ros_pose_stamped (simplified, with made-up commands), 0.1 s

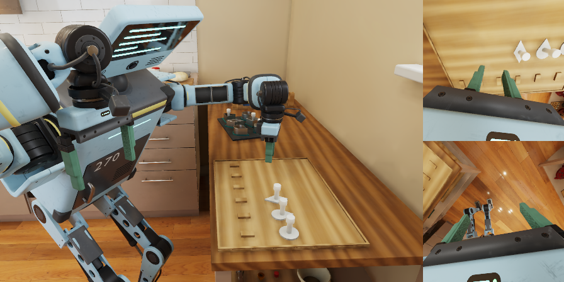R 378 -261 296, 0 0 -100, 0 -100 0, 110. L 519 255 122, 0 1 -100, 20 -98 -1, 39. Base. Camera 784 -570 549, -46 79 -40, 87 50 -2
right_pose: {position: {x: 0.3782, y: -0.2609, z: 0.2956}, orientation: {x: 1.000, y: -0.001, z: 0.000, w: 0.000}}
right_gripper: {position: 0.1100}
left_pose: {position: {x: 0.5193, y: 0.2550, z: 0.1225}, orientation: {x: -0.995, y: -0.101, z: 0.000, w: 0.003}}
left_gripper: {position: 0.0393}
base: {forward: 0.0000, left: 0.0000, turn_left: 0.000}

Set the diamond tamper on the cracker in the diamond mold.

right_pose: {position: {x: 0.3782, y: -0.2609, z: 0.2957}, orientation: {x: 1.000, y: -0.001, z: 0.000, w: -0.001}}
left_pose: {position: {x: 0.5516, y: 0.2145, z: 0.1172}, orientation: {x: -0.995, y: -0.101, z: -0.002, w: 0.002}}
base: {forward: 0.0002, left: 0.0000, turn_left: 0.000}
